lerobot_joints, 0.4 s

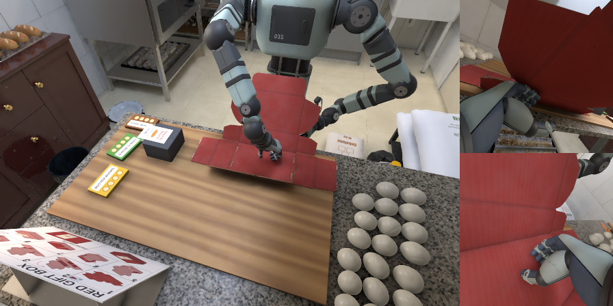R joints 97 -3 37 72 16 -43 -115, 427 11 780, -5 -20 -98, -54 83 -15, 30, tips 13 18 105, 18 60 105, 3 60 105, -11 60 102. L joints 18 51 72 109 -62 -10 -71, 288 68 799, 22 -96 -17, -97 -20 -13, 49, tips 13 -8 104, 17 -69 106, 3 -70 105, -11 -71 102. Torso joints 734. Base. Camera 1075 95 1514, -63 -22 -75, -31 95 -2
{"right_j1.pos": 96.6, "right_j2.pos": -3.3, "right_j3.pos": 36.7, "right_j4.pos": 72.0, "right_j5.pos": 15.8, "right_j6.pos": -43.3, "right_j7.pos": -114.7, "right_grip.pos": 37, "right_thumb_x.pos": 13.0, "right_thumb_y.pos": 17.9, "right_thumb_z.pos": 104.6, "right_index_x.pos": 17.8, "right_index_y.pos": 60.4, "right_index_z.pos": 105.5, "right_middle_x.pos": 3.2, "right_middle_y.pos": 59.6, "right_middle_z.pos": 104.5, "right_ring_x.pos": -10.5, "right_ring_y.pos": 60.3, "right_ring_z.pos": 102.2, "left_j1.pos": 17.6, "left_j2.pos": 51.1, "left_j3.pos": 71.6, "left_j4.pos": 109.3, "left_j5.pos": -62.3, "left_j6.pos": -10.5, "left_j7.pos": -70.9, "left_grip.pos": 61, "left_thumb_x.pos": 12.7, "left_thumb_y.pos": -7.9, "left_thumb_z.pos": 104.4, "left_index_x.pos": 17.4, "left_index_y.pos": -68.8, "left_index_z.pos": 105.5, "left_middle_x.pos": 3.1, "left_middle_y.pos": -70.1, "left_middle_z.pos": 105.3, "left_ring_x.pos": -10.8, "left_ring_y.pos": -70.6, "left_ring_z.pos": 102.4, "t1.pos": 734.5, "forward.pos": 0.0, "left.pos": 0.0, "turn_left.pos": 0.0}

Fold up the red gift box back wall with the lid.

{"right_j1.pos": 95.4, "right_j2.pos": -4.4, "right_j3.pos": 35.9, "right_j4.pos": 70.4, "right_j5.pos": 16.5, "right_j6.pos": -43.3, "right_j7.pos": -114.3, "right_grip.pos": 45, "right_thumb_x.pos": 12.9, "right_thumb_y.pos": 17.8, "right_thumb_z.pos": 104.5, "right_index_x.pos": 18.2, "right_index_y.pos": 60.9, "right_index_z.pos": 105.3, "right_middle_x.pos": 2.1, "right_middle_y.pos": 72.7, "right_middle_z.pos": 109.6, "right_ring_x.pos": -11.4, "right_ring_y.pos": 69.0, "right_ring_z.pos": 104.0, "left_j1.pos": 8.6, "left_j2.pos": 42.8, "left_j3.pos": 80.7, "left_j4.pos": 117.5, "left_j5.pos": -74.0, "left_j6.pos": 9.8, "left_j7.pos": -87.5, "left_grip.pos": 63, "left_thumb_x.pos": 12.7, "left_thumb_y.pos": -8.2, "left_thumb_z.pos": 105.0, "left_index_x.pos": 17.9, "left_index_y.pos": -72.6, "left_index_z.pos": 104.6, "left_middle_x.pos": 4.0, "left_middle_y.pos": -70.7, "left_middle_z.pos": 105.4, "left_ring_x.pos": -10.9, "left_ring_y.pos": -70.8, "left_ring_z.pos": 102.4, "t1.pos": 733.7, "forward.pos": 0.1, "left.pos": 0.0, "turn_left.pos": 0.0}
